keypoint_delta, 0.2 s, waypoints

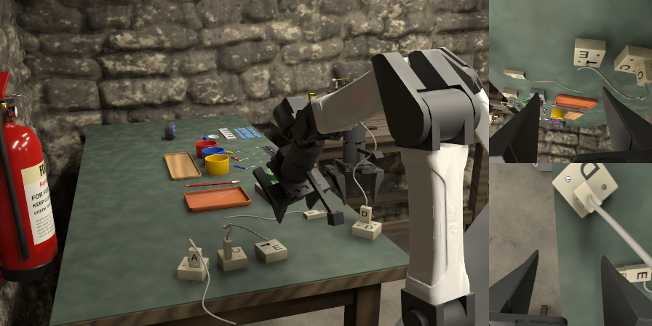R 280 480 1150, 0 99 -11, -99 -1 -14, 75. L 93 409 921, -19 78 60, -86 16 -49, 75. Camera 1357, -1 31 95, 100 3 0

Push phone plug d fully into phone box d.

R489497501487503533508500491 L499511500496495503497498502
